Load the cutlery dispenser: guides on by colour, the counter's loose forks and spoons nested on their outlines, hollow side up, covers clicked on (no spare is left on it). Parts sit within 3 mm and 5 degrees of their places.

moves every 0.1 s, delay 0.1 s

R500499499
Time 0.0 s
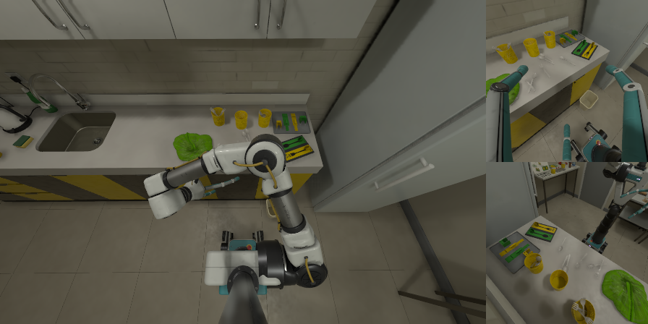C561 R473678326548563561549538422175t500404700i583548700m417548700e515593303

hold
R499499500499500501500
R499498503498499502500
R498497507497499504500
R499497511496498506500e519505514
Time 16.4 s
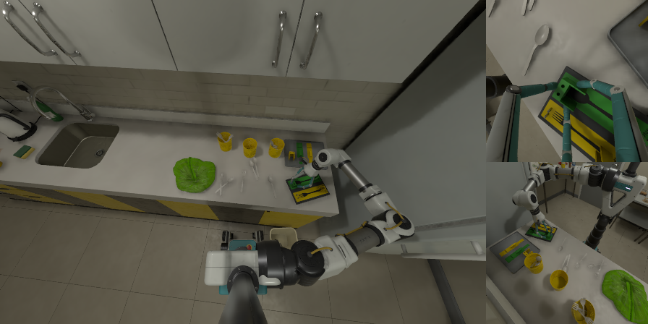C561 R582744344469595491591533525045t500473698i526515699m474515699e639667269

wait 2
Rt500504500i486496497m513496497
Rt500502500i494498499m505498499
Rt500499500i501500500m500501500
Ri501501500m499501500
Rt500498500i501501500m499501500
Rt500498500i501502500m498501500
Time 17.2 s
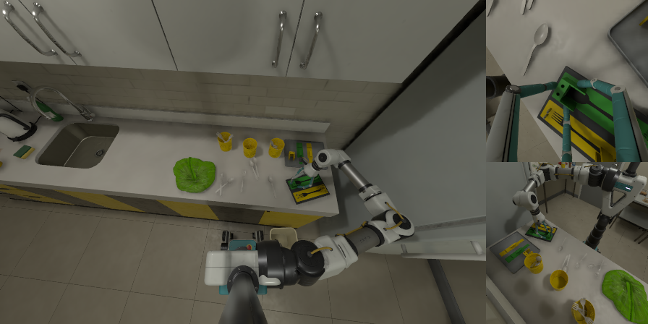C561 R582745344469595491591533525050t500471699i528515699m472516699e639667269

Rt500495500i504503500m496503500
R498499499t500491500i507504500m493504500
Rt500491500m495504500
Rt500494501
hold
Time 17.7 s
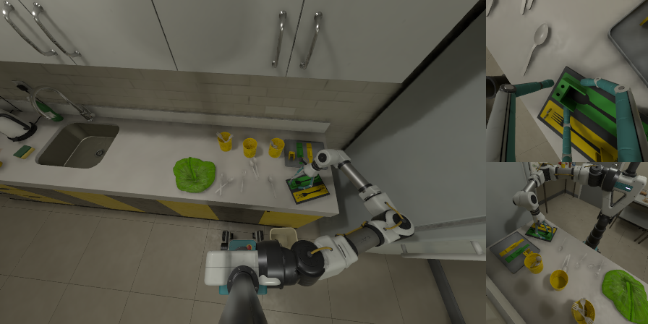C561 R582745344469595491591533525066t500461699i535519699m466520699e639667269

hold
R499492499
R499483499
R499470500501500498500
R498462500505502495500
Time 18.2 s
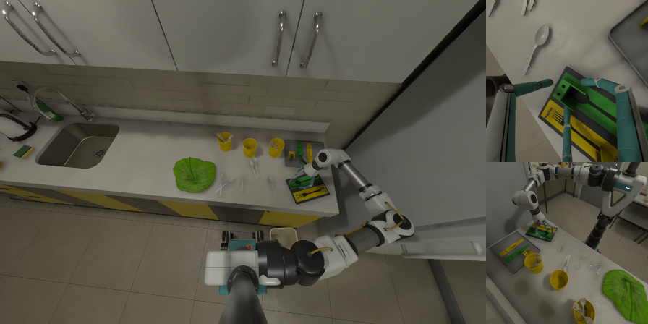C561 R582743344469595491591533525067t500460699i535520699m466520699e639667269

R497464502515508487500
R496472504525515480500
R494481507533522476500
R494486513536527478500
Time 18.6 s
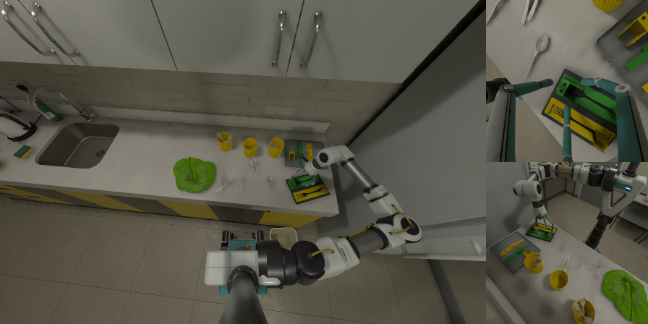C562 R582733345477597502595522523067t500460699i535520699m466520699e641663264

R494488522534532487500
R496489531530537497500
R499490539522541509500
R500493544516543519500
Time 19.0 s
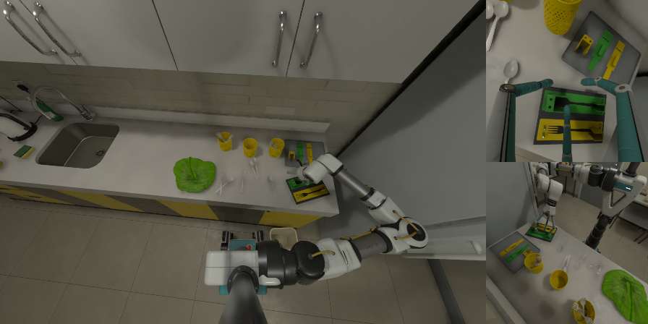C561 R583728354507590542600495494067t500460699i535520699m466520699e642661263

R502495547512544525500
R502498548511543527500e491508524
R502499548510543528500e491507524
R502501548510542529500
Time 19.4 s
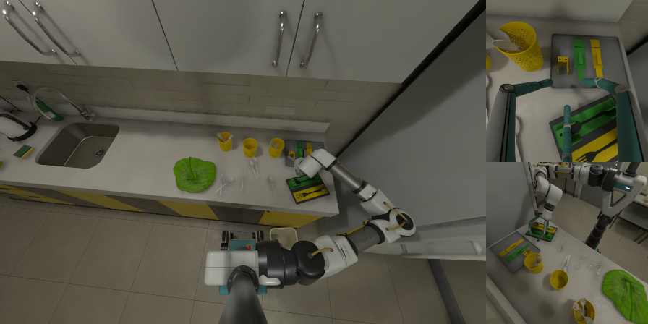C561 R584726372514583554578524443067t500460699i535520699m466520699e639665272

R502504547506542530500
R502507546502540531500
R503511541497535529500
R503514535495529526500
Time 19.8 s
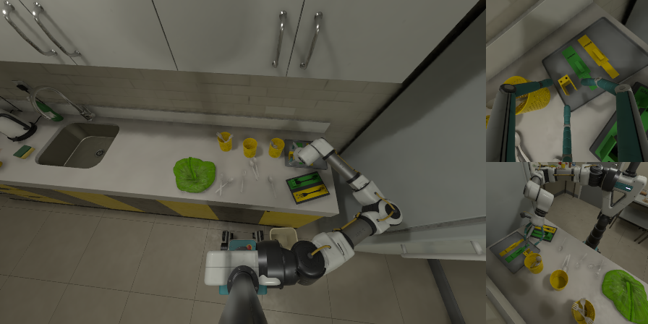C561 R585727386512583554536547420067t500460699i535520699m466520699e634668282

R501516522495519517500
R500515511498510509500
R499510502
R499505499500501501500
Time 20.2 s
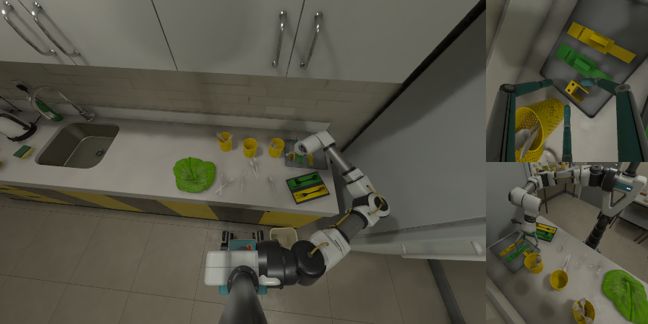C562 R585733397504588546494547412067t500460699i535520699m466520699e630672288

hold
R499500499500500500500
hold
hold
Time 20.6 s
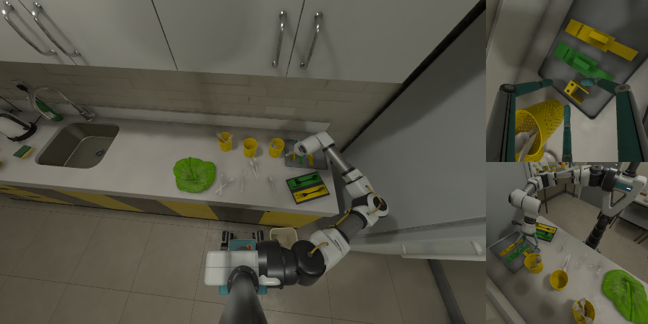C562 R586735397504589546493546412067t500460699i535520699m466520699e630673288

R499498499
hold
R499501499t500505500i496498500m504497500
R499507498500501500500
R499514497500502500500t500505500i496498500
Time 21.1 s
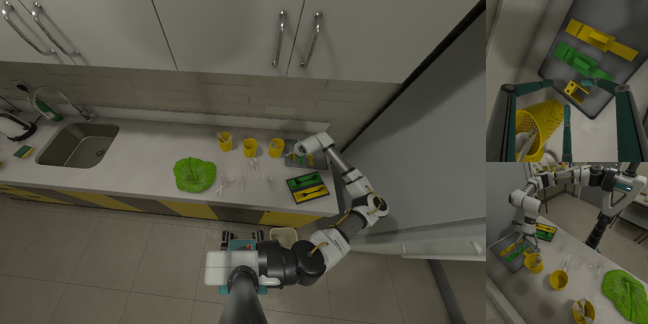C562 R586735397504588547493547412066t500461700i535519699m466520699e630673288

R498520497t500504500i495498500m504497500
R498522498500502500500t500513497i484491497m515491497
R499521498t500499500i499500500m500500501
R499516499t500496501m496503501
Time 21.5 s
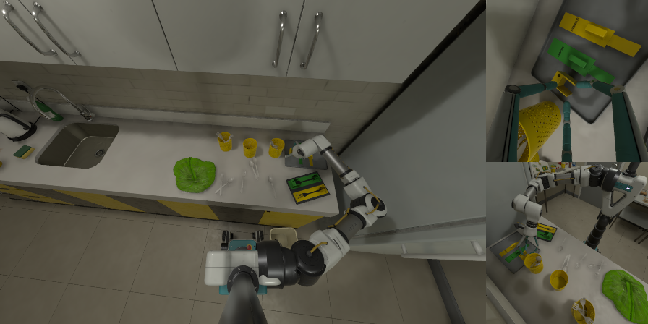C562 R585741397505589546491547412047t500470699i526515699m474514698e630675288

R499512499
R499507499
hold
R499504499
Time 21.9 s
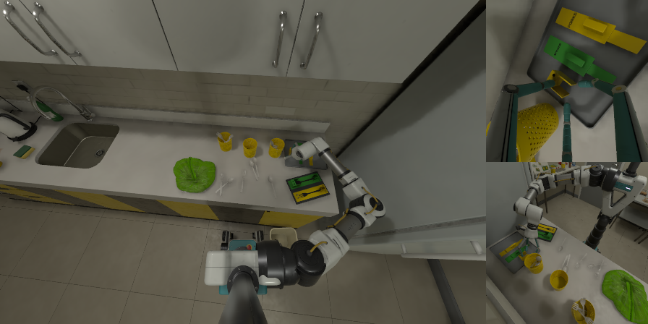C561 R586746397505588547490547412056t500464700i529517699m470517699e630677288

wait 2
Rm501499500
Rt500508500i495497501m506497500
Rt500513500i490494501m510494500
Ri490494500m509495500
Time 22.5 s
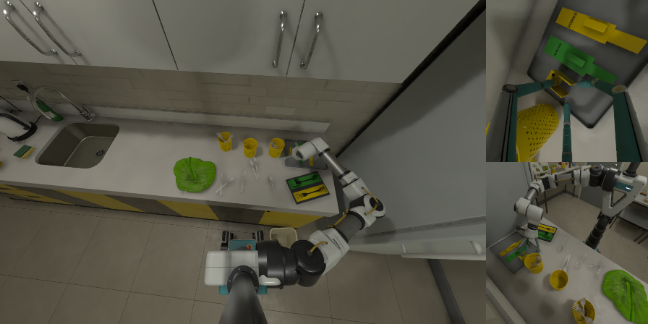C561 R586746398505588548490548413055t500463700i528517699m472516699e630677288

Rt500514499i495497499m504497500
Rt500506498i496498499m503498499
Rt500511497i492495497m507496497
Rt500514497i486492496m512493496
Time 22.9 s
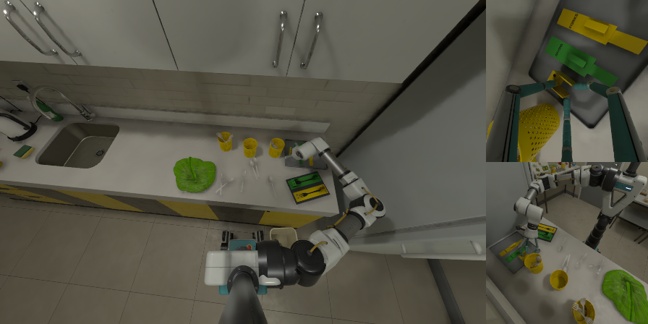C561 R586745398505588548490548413040t500467700i520512699m481511699e630677288

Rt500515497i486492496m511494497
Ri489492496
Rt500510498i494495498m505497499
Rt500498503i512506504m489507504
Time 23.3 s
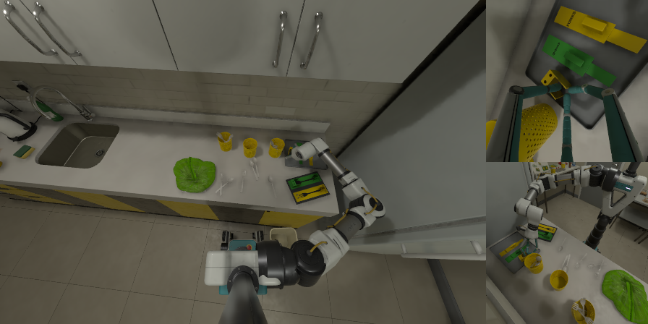C561 R586747397505588547490547412010t500481697i506504695m493504695e629677288

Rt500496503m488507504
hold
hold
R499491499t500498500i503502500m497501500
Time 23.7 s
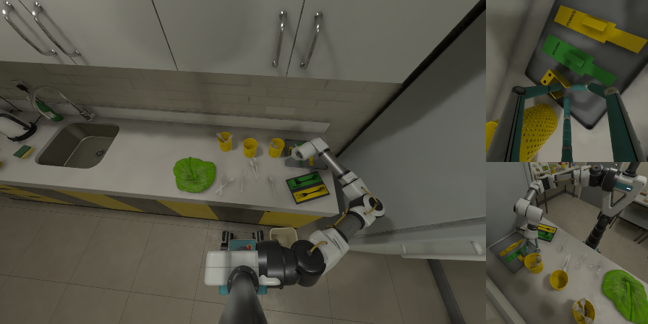C562 R586747397505588546490547412026t500479699i516509699m484510699e629677288

R499483500500501500500t500492500i507504500m493504500
R500475503501502501500t500487500i511507500m489506500
R500474507501503501500
R501477513501505502500m495503500
